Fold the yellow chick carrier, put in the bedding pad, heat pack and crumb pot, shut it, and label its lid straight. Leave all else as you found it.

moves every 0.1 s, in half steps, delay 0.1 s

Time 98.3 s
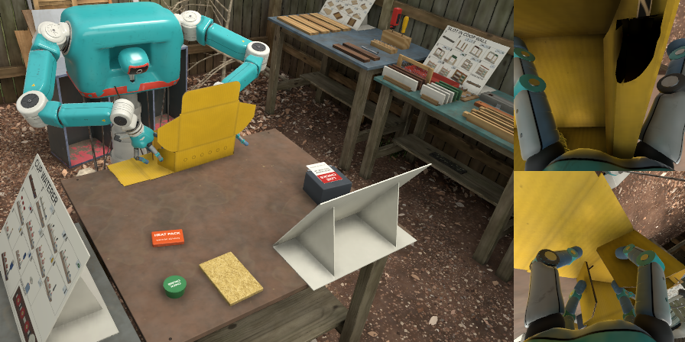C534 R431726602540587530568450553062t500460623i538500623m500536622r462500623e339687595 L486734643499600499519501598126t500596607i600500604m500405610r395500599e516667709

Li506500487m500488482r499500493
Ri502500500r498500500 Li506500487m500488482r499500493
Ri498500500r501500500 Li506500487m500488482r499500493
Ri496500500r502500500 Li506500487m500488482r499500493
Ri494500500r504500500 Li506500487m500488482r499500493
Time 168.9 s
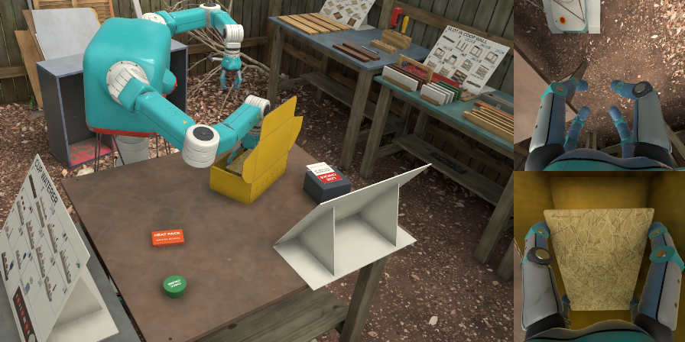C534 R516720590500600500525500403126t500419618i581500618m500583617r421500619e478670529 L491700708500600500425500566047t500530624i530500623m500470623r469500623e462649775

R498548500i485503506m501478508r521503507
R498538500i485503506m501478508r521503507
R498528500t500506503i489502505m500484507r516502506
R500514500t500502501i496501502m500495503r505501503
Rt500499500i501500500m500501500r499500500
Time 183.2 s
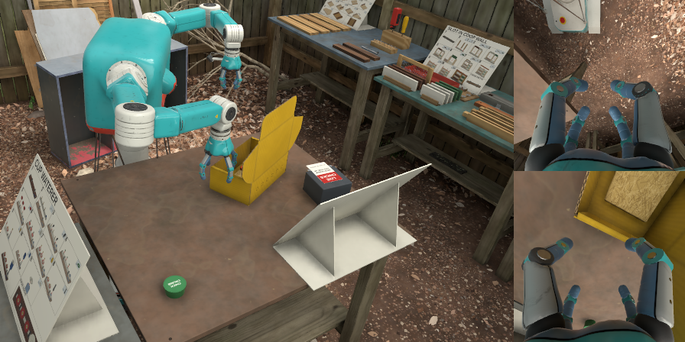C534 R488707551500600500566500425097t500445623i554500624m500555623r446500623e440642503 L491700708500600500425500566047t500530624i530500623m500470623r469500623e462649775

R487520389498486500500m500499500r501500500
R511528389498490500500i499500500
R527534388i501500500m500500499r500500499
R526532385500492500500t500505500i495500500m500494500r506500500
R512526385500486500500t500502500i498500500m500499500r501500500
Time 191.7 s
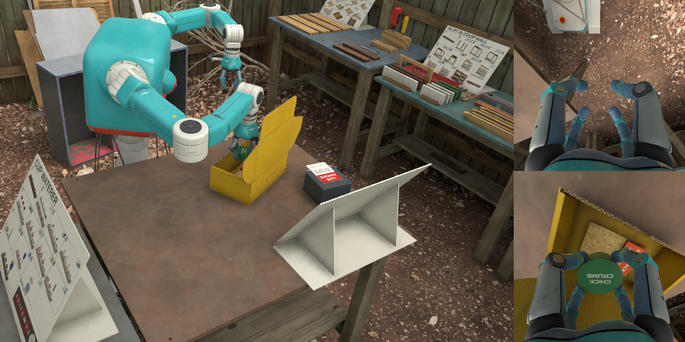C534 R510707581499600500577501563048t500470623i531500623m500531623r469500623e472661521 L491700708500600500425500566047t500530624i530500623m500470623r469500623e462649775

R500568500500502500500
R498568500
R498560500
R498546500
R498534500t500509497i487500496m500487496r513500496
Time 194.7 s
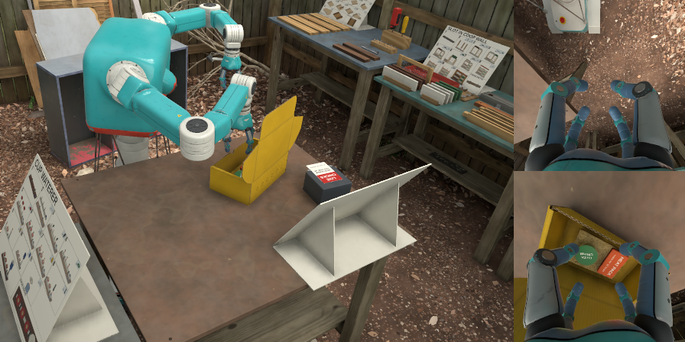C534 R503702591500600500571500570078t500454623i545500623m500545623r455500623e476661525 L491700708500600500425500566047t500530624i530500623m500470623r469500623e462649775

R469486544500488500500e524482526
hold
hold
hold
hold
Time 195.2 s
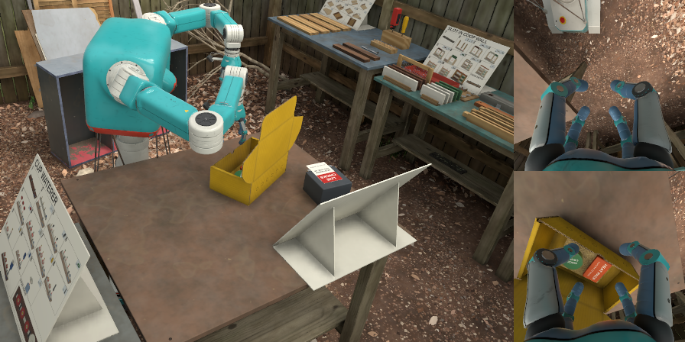C534 R498700599500600499566501575078t500454623i545500623m500545623r455500623e481659531 L491700708500600500425500566047t500530624i530500623m500470623r469500623e462649775

B500500493
B500500482
B500500467
R496496498 L498496498 B500499455
B500497445
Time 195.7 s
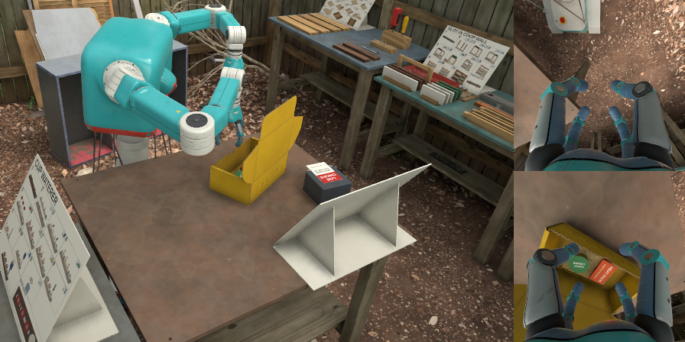C534 R495700595500600499570501572078t500454623i545500623m500545623r455500623e475659527 L493700704500600500428500569047t500530624i530500623m500470623r469500623e468649773

B500496437
R498498500 L500498500 B500494431
B500492428
L500498498 B500489427
R500498498 B501486427
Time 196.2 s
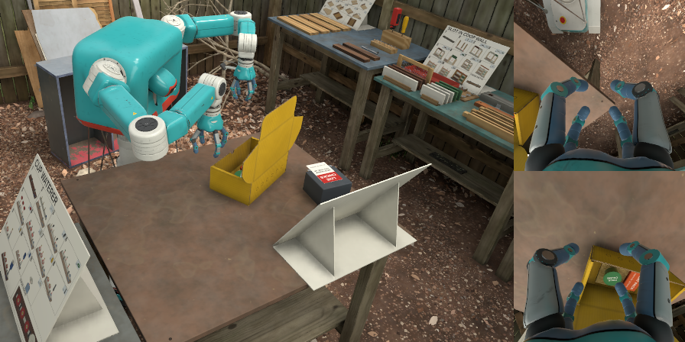C534 R479700575500600500586501551078t500454623i545500623m500545623r455500623e445659516 L506700681500600500449500586047t500530624i530500623m500470623r469500623e497649756

B501484432
B501481441
R500498502 L498498502 B500479450
B499477460
B499475468
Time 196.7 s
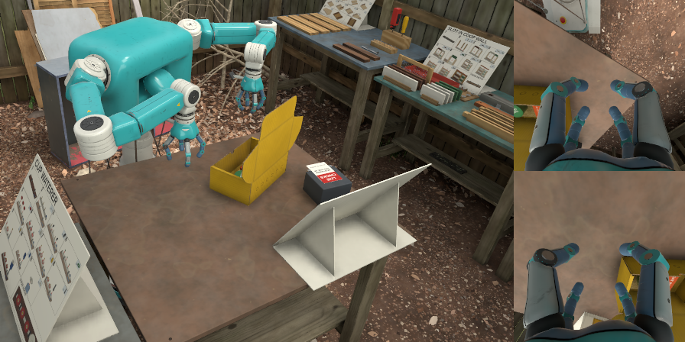C534 R462700562500600500595500531078t500454623i545500623m500545623r455500623e413659512 L512700659500600500469500595047t500530624i530500623m500470623r469500623e523649731

B499474476
R500498500
L500498504
hold
hold
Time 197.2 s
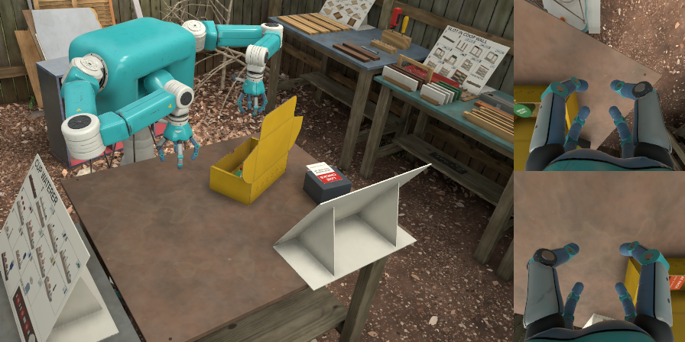C534 R458700559500600500597501524078t500454623i545500623m500545623r455500623e405659512 L514700652500600500475500597047t500530624i530500623m500470623r469500623e529649723

hold
hold
hold
R523504510493500487500t500504500i497500500m500497500r503500500 L509462456490502501500 B500500500
R551510517485500477500i494500500m500494500r506500500 L520426413480502501500
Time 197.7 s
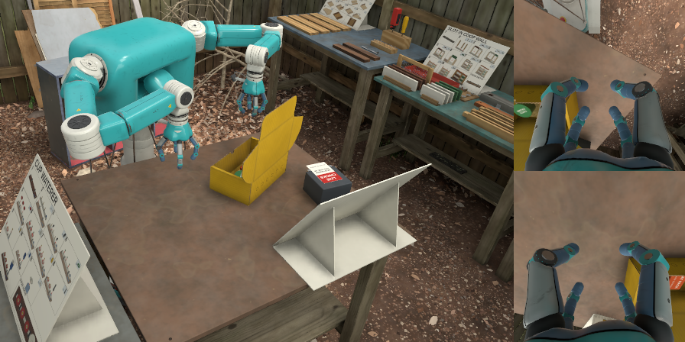C534 R458700559501600499597500524077t500455623i545500623m500545623r455500623e405659512 L514699652500600499475500597047t500530624i530500623m500470623r469500623e529649724

R565516518484500473500t500503500i497500500m500497500r503500500 L525412393476502502500
R557514520484500471500t500505500i495500500m500495500r505500500 L521410395476504502500
R555512522484500471500t500505500i495500500m500495500r505500500 L519408395476504500500
R561514520484500471500t500505500i495500500m500495500r505500500 L523412395476502500500
R563514518484502471500t500505500i495500500m500495500r505500500 L527414398476502502500
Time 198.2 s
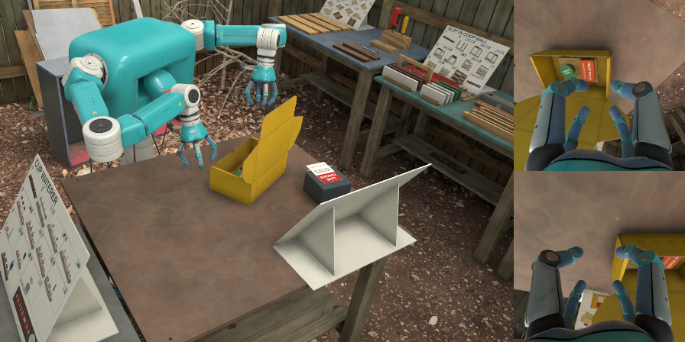C534 R474704563523596485595481526065t500461623i539500623m500539623r461500623e416663516 L520678625498598480477519596047t500530624i530500623m500470623r469500623e531643706

R559512520484502471500t500505500i495500500m500495500r506500500 L528416404476502500500
R559514522484500471500t500505500i495500500m500495500r506500500 L542420415482502501500
R557514520484498473500t500505500i495500500m500495500r506500500 L557428428490500501500
R537508512t500505500i495500500m500495500r505500500 L564440442496500504500
R510500505496500494500t500503499i496500499m500496499r504500499 L565450454
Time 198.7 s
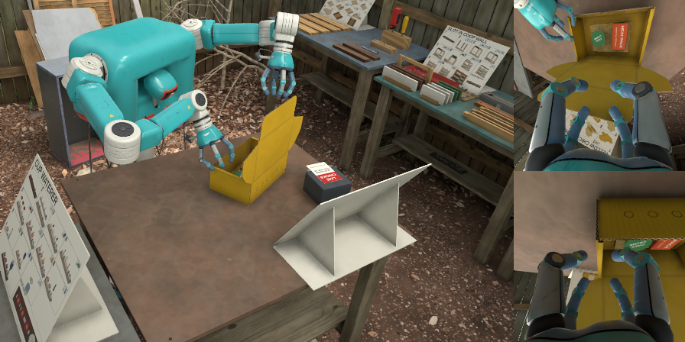C534 R492709568548583471587460530049t500469623i531500623m500532623r469500623e426668524 L532656598495593464478534591047t500530624i530500623m500470623r469500623e527635686

R498496502t500502500i498500500m500498500r502500500 L554460466500500502500
Rt500503499i496500499m500496499r505500499 L529478484
Rt500500501i499500500m500499500r501500500
Rt500499500r499500500
hold
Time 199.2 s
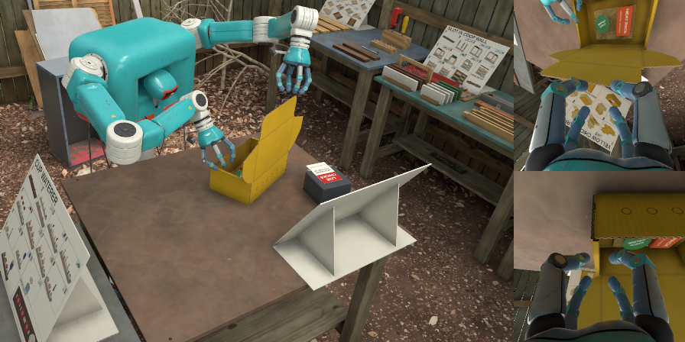C534 R493708568549582470586459530042t500472623i527500623m500528623r474500623e427668524 L542649592493593464478534592047t500530624i530500623m500470623r469500623e521629673

R500504498t500501500i499500500m500499500r501500500 L498504500t500497499i497500499m500503499r503500499
R511518493t500507498i492500498m500492498r510500497 L498524502502498502500t500493498i492500498m500508498r509500498
R519532487t500505500i496500500m500496500r504500500 L498542504t500496500i496500500m500504500r505500500
R521536485t500501500i499500500m500499500r501500500 L498548504502498502500t500496499i494500499m500506499r506500498e513526517
R519536487t500504499i494500498m500494498r506500498 L496548504t500500501i501500501m500499501r500500501
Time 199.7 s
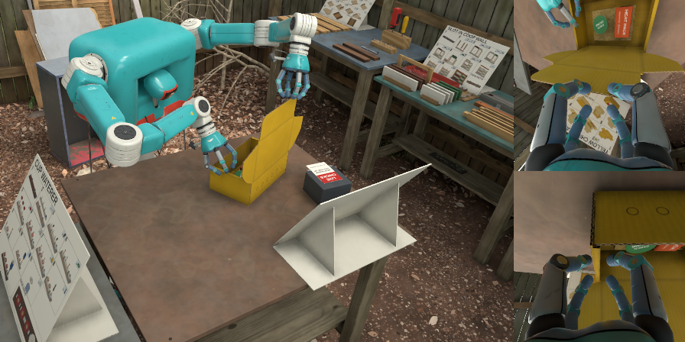C534 R496714566549582470586460530033t500477622i523500622m500523622r478500622e426670525 L541656592492593465477533592037t500525623i525500622m500475622r475500623e522632674

R519536487t500503501i498500501m500497501r502500501 L496548504500500498500i500500501m500500501r500500501
R515530489t500503499i496500499m500496499r504500499 L498548502498500498500t500496499i494500498m500506498r507500498
R508514495t500499501i502500502m500502502r498500502 L498548502498500498500t500495500i496500500m500504500r504500500
Rt500504501i497500501m500497501r503500501 L494542504493500487500i496500501m500504501r504500501
Rt500503501m500498501 L490522505482498467500t500497500i498500501r502500501
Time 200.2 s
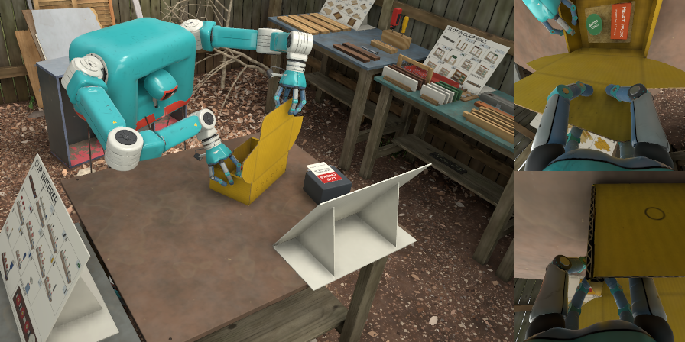C534 R500721563549582470586459530028t500479623i521500623m500521622r480500623e426674526 L541670593494593464477534591029t500521623i521500622m500479622r480500622e525640679

Rt500505500i495500500m500496500r505500500 L487506511471498452500t500499500i499500500m500501500
Rt500506500i495500500m500495500r505500500 L483500511466500444500t500492497i489500495m500511495r511500495
Rt500501500i495500500m500495500r506500500 L481504511464502439500t500500501i499500500m500501500r501500500
Ri495500500m500495500r501500499 L481508509464502439500t500495498i492500497m500508497r507500497
Rt500498499i499500500m500495500r500500499 L483512509464500439500t500489494i487500493m500513494r512500494
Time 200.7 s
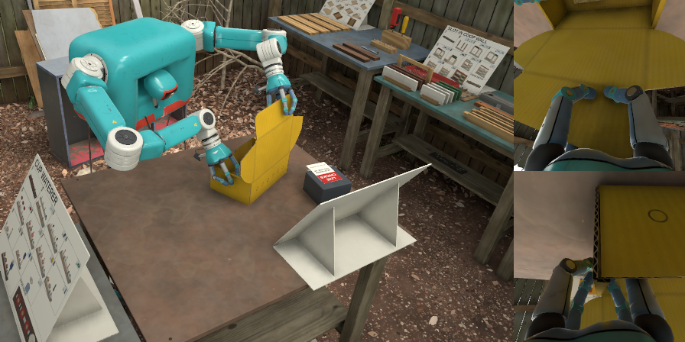C534 R500721563549582470586459530018t500484624i515500624m500515623r484500624e426675526 L538672595535571440502564577021t500518623i515500621m500484622r485500622e530646696

Rt500504498i495500498m500496498r506500497 L486516507464500439500t500486492i484500491m500516491r516500491
Rt500511496i487500493m500488493r516500493 L487518507464500437500t500490495i487500493m500509496r508501496e497570520
Rt500516492i479500487m500480487r524500487 L492518505464498437500t500496498i491500495m501504498r502501499e493580516
Rt500516491i477500484m500478485r526500484 L494520506464498437500t500499500i494500497m501503499r501501500e485592509
Ri477500485 L496522504466498440500t500500501i496500498m501502499r500501500e480596507
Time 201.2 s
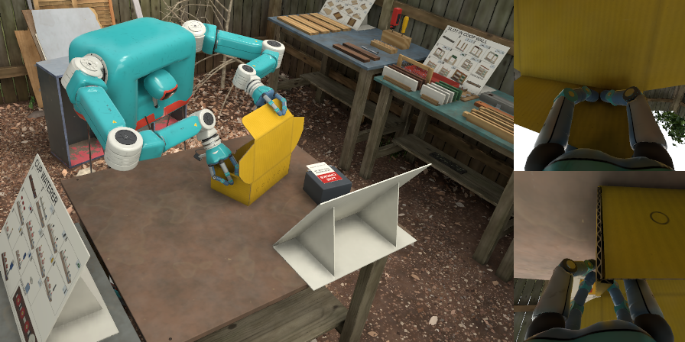C534 R500721563549582470586459530011t500487622i512500622m500511622r486500623e426675526 L536675596561519423542574552009t500511619i511500619m500490619r491500619e530662705

Ri478500486m500479486 L498522502468498444500t500501501i497501499m501501500r499501501e476590504
L502522500469498448500t500502501i499501500m501499501r497501502e474578498
L502522500471496448500t500503501i502501501m501497501r495501502e474566492
L504524498471496448500t500504501i505500502m501497501r495501502e475558484
L502522498475498454500t500504502r497500501e479544479
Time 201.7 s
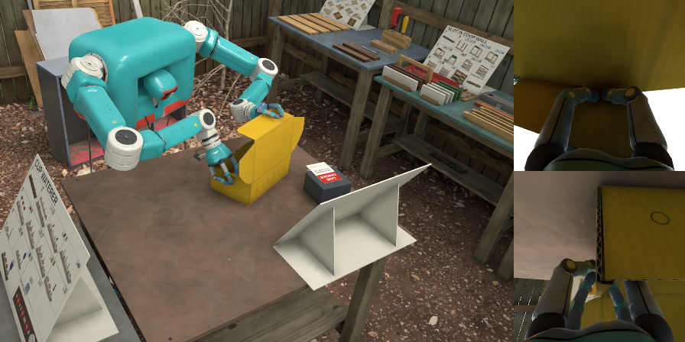C534 R500721563549582470586459530010t500487622i512500622m500511622r486500623e426674526 L535678597557466426575557532014t500514621i511500619m500486621r487500621e524683706

L500514498486498473500t500503502i506500503m500495502r496500502
L500504498498498496500t500503502i506500503m500494503r495500502
L502490500516498527500m500495502r496500501
Rt500510495i484501491m500485492r518501490 L500480504531498550500t500503500i504500500m500495501r496500500e519462519
Rt500503499i495500498m500495498r506500498 L496476504536498559500i502500500r498500500e525440510
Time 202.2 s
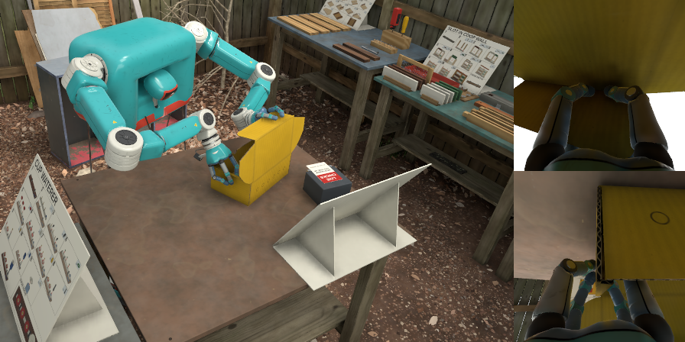C534 R500721563549582470586459530010t500487622i512500622m500511622r486500623e426675526 L535680596555459427579553530026t500518623i518500623m500480624r482500623e522687705

Rt500499500i501500500m500501500r499500500 L494476502536498561500t500503500i503500500m500496500r497500500e528424498
Rt500498500i502500500m500502500r498500500 L494476502536500561500
Rt500497499i503500499m500503499r497500499 L494476502536500561500t500503500i504500500r496500500
Rt500496499i505500499m500505499r496500499 L487466507536500561500t500506500i506500500m500497499r493500500
R496494502t500487500i514500500m500515500r487500500 L477456513534500560500t500503500i503500500m500499499r497500500
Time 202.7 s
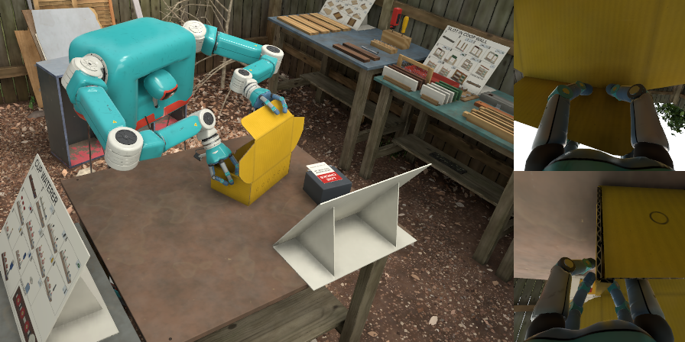C534 R500721563549582470586459530016t500484622i515500623m500514622r484500623e426674526 L534676597562519423543574552034t500522623i522500623m500475624r478500623e529667705

R483472509t500489501i515500500r487500500 L467446518531500552500t500506500i506500500m500495499r494500500e507408490
R471448516i509500501m500509501r492500500 L460442523525502542500i505500500m500496500
R465434508500492502500r497500500 L468446536520508527500
R468430494502480504500 L483458547519518513500t500501500i501500500m500499500r499500500
R474422472502466504500e447440454 L520482557522538503500
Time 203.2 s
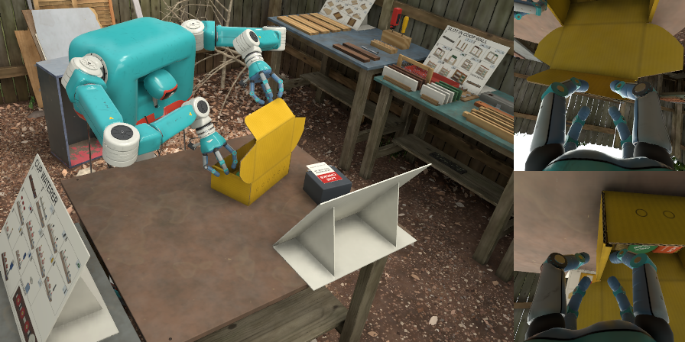C534 R495712565550582471586460533042t500472623i528500623m500527623r472500623e425670523 L526663603543560433514569571046t500530623i529500623m500471623r470500623e531646705

R479416453502454506500e425426447 L556506568526554498500
R484418443501448508500 L575518573526560496500t500499500m500501500r501500500
R486420441503446508500i499500500r501500500 L576520569526560494500t500498500i499500500
R488422439504444506500 L574522567527562492500t500497499i496500499m500504499r504500499
R492422439502442506500 L576522569529564492500t500499500i499500500m500501500r501500500
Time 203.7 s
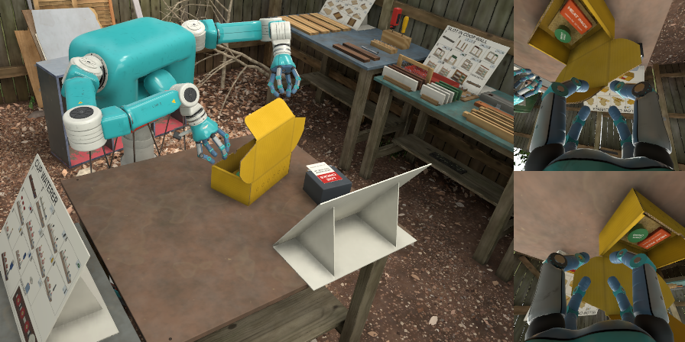C534 R489689552551586498565464567042t500472623i528500623m500527623r472500623e406653512 L541666622510577438552549570044t500529623i529500623m500471623r471500623e528643725

R506434446502438504500 L573524553524566494500t500498499i497500499m500503499r503500499
R523452453502432502500 L563528524518568495500t500500501i500500501m500500501r499500501
R541472459502430500500 L551532489510568497500t500498499i497500499m500503499r503500499
R552486467502430500500 L541534459504568496500t500494498i491500497m500509497r509500497
R554494471500432498500t500502499i497500499m500497499r503500499 L525526456500552498500t500500501i501500500m500499500r500500501
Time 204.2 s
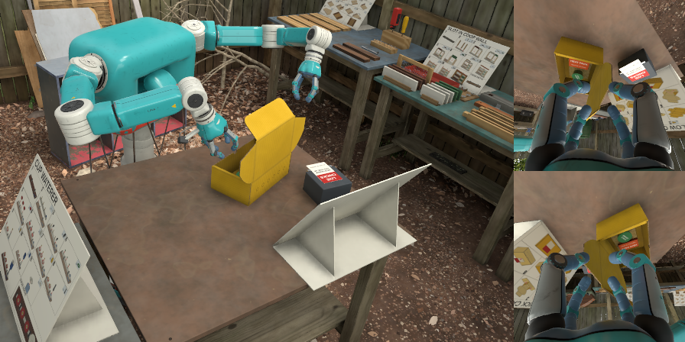C534 R493677540542587525522463590042t500472623i527500623m500527623r473500623e403648511 L557673630482586453584538538041t500527623i526500623m500473623r473500623e530647715

R554496473500436498500t500506499i491500498m500492498r508500498 L510512477500524498500t500502501
R547494479500442498500t500501500i498500500m500498500r502500500 L500500498i505500502m500495502
R527494490498464498500t500499501i503500501m500502501r498500501 Lr498500500
R508498495498488498500t500497501
R496500496m500503501r497500501 L496496498
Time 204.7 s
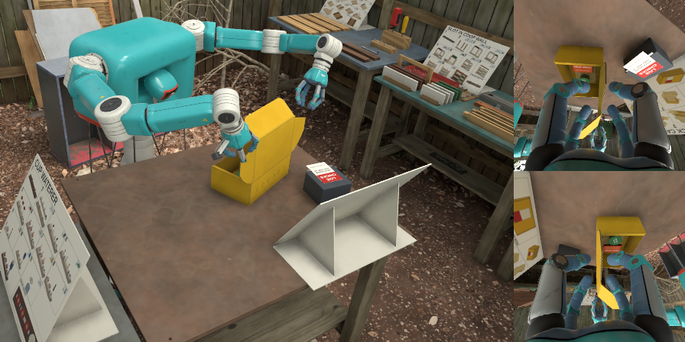C534 R506676535523587545472462588038t500474623i525500623m500525623r475500623e424649520 L560677625472587459591538517041t500527623i527500623m500473623r473500623e530648702

Ri501500500
hold
R500500502t500501500 L498500498t500499500i498500500m500502500r501500500
R499516512496506496500 L497516484498504496500i499500500m500501500
R498534524494508494500t500503500i497500500m500497500r503500500 L496536470496510494500t500497500i497500500m500503500r503500500
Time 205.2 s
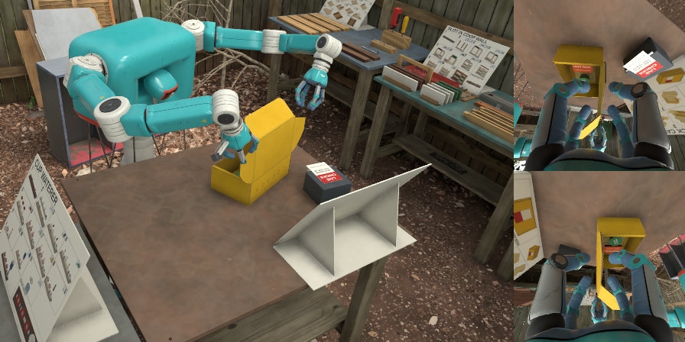C534 R506676535523586544472462588040t500473623i527500623m500527623r473500623e424649520 L560677624472587459591537517041t500527623i527500623m500473623r473500623e531648702

R498542524496508494500t500503499i495500499m500494499r506500499 L492544467496508494500t500497499i495500499m500505499r504500499
R505542522498506496500t500503500i497500500m500497500r503500500 L492544473496504496500t500497500i497500500m500503500r502500500
R509540523t500504500i496500500m500495500r504500500 L489540479t500496500i496500500m500504500r504500500
R511536521t500501499i497500499m500497499r503500499 L487536481i496500501m500504501
R505520512t500505498i491500497m500491497r509500497e504506502 L491520487t500496500i495500500m500505500r504500500
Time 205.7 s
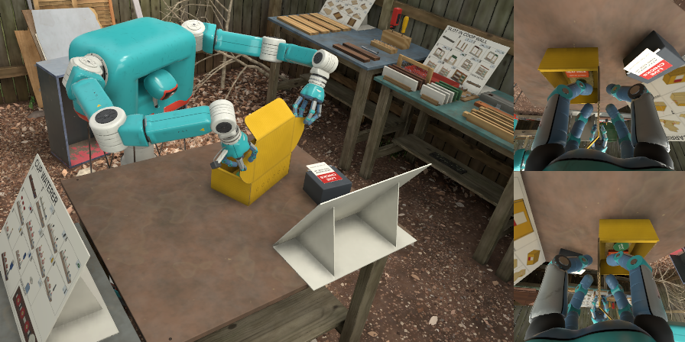C534 R508688541529587540476466591030t500478623i522500623m500522623r478500623e421656518 L558689616473587458593534511031t500522623i522500623m500478623r478500623e530654698

R502504504t500504500i496500500m500496500r504500500 Lt500496500i495500500m500505500r504500500e500498500
Rt500502501 L498496502t500496501i494500500m500506500r504500501
R498496502t500502502i499500502m500499502r501500502 Lt500496500i495500500m500505500r504500500
Rt500503501i497500501m500497501r503500501 Lt500495500i494500500m500506500r505500500
Rt500505500i496500500m500495500r505500500 Lt500495500i494500500m500506500r506500500
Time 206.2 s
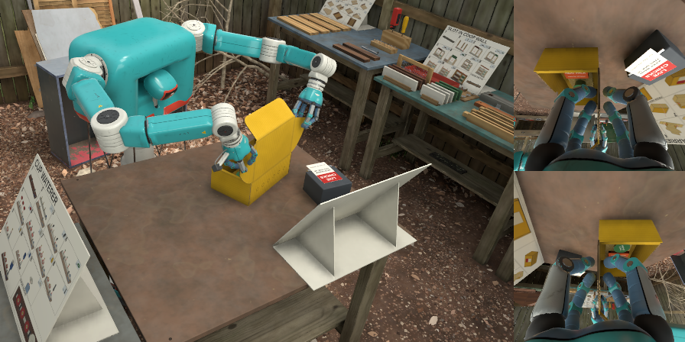C534 R508690542529587540476466591021t500482623i517500623m500517623r483500623e422657519 L557691615473586457593534511017t500516623i514500624m500485624r483500623e530655697

Rt500506500i495500500m500494500r506500500 Lt500495500i494500500m500506500r505500500
Rt500505500i495500500m500494500r506500500 Lt500495500i494500500m500506500r505500500
Rt500505500i495500500m500495500r506500500 Lt500495500i493500499m500507499r506500500
R500498502t500506500i495500500m500494500r506500500 L498496502t500500499i498500499m500502499r506500500
Rt500506500i495500500r502500500 Lt500498499i495500498m500505498r503500499
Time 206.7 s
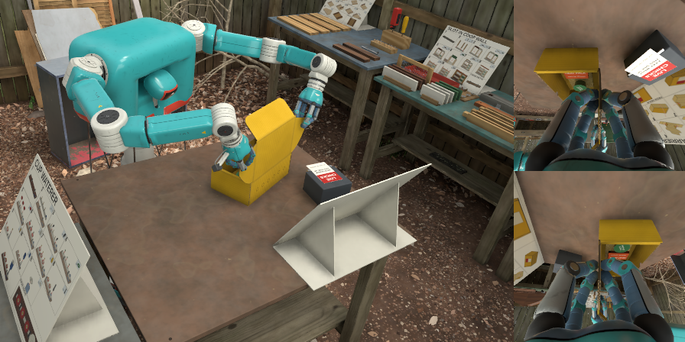C534 R508690542529587540476466591007t500490624i511500623m500510624r489500624e422657519 L557691615473586457593534511006t500510624i509500625m500491625r489500624e530655697

Rt500502499i497500499m500496498r504500498 L498498502t500493496i490500494m500510494r507500495
Rt500505496i492500495m500491494r510500494 Lt500489495i484500491m500516491r512500492
Rt500509494i487500492m500485491r515500491 Lt500488494i482500489m500518489r515500490
Rt500511493i485500491m500484490r517500490
Lt500490494r514500492
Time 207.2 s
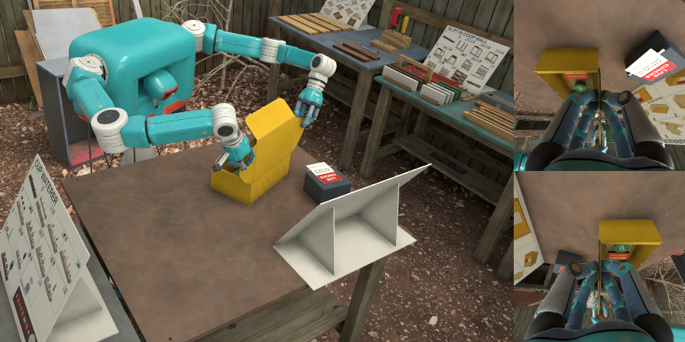C534 R508690542529587540476466591003t500492623i509500623m500508623r492500623e422657519 L557691615473586458593534511003t500509623i507500624m500492624r491500623e530655697

hold
Rr515500491
hold
R496496502500504498500 L498496502500496500500
R487496511500524498500 L487496507500476500500
